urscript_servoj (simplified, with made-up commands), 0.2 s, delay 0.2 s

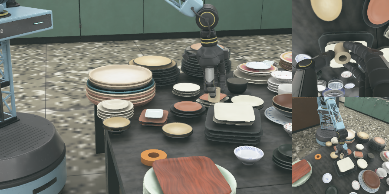R joints -10 66 18 61 -18 48 -81, 910 311 183, 10 9 -99, -32 94 6, 38, tips 0 -26 175, 30 16 176, 0 35 179, -30 18 176. Torso joints 301. Camera 1668 -1255 779, -53 78 -34, 83 56 0
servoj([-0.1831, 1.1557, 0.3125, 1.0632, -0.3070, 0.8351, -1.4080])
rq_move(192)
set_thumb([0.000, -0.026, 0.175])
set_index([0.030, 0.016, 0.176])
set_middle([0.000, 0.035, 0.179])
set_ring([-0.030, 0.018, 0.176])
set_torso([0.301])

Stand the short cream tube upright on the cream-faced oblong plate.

servoj([-0.2539, 1.3385, 0.3352, 0.7137, -0.3149, 0.9849, -1.4876])
rq_move(217)
set_thumb([0.000, -0.013, 0.171])
set_middle([0.000, 0.017, 0.175])
set_ring([-0.030, 0.015, 0.175])
